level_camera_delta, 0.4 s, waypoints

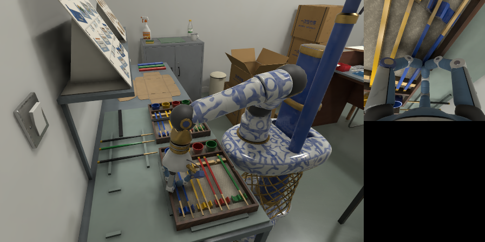R -27 533 435, -12 99 -10, -96 -14 -22, 4, tips 0 -13 132, 8 5 131, -4 5 132. Base. Camera 569, 0 54 84, 100 0 0

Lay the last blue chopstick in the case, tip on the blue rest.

R500501500500500500507t500497499i502502500m497502499 B500500500
